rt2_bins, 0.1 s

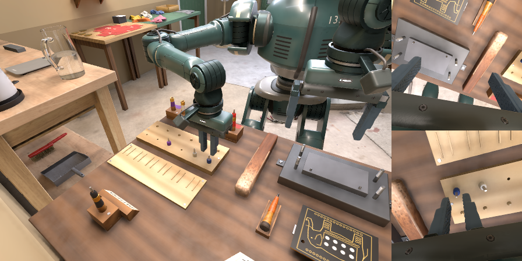R 472 -195 64, 0 0 -100, -22 -98 0, 20. L 479 42 200, 0 0 -100, 0 -100 0, 110. Base. Camera 870 -54 455, -72 -32 -61, -37 93 -5

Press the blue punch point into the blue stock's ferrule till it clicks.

0 128 128 122 128 128 128 208 128 128 128 128 128 128 0 128 128 128
